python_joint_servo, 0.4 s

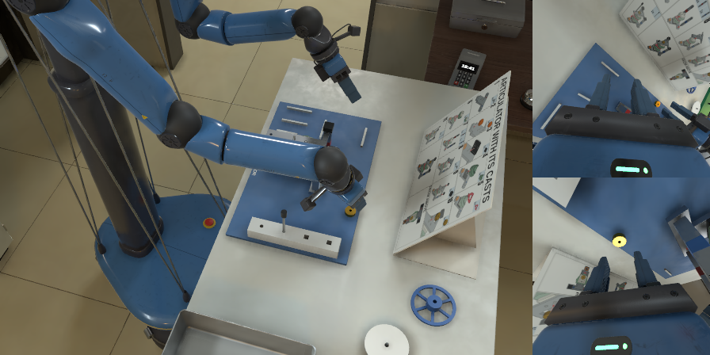R joints -10 28 59 21 -72 -56, 630 -36 77, 19 39 -90, -89 46 1, 44. L joints 1 -3 112 0 -75 -142, 540 220 163, 57 0 -82, 51 -79 35, 38. Torso joints 834. Base. Camera 769 -832 1157, -26 56 -78, 92 39 -2
right.servo_j([-0.181, 0.484, 1.029, 0.374, -1.260, -0.980])
right.gripper.move(0.044)
left.servo_j([0.009, -0.046, 1.960, 0.001, -1.302, -2.484])
left.gripper.move(0.038)
torso.move(0.834)
base.move(0.000, 0.000, 0.000)

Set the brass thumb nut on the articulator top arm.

right.servo_j([-0.184, 0.507, 0.945, 0.393, -1.207, -1.059])
left.servo_j([0.010, -0.046, 1.960, 0.002, -1.302, -2.485])
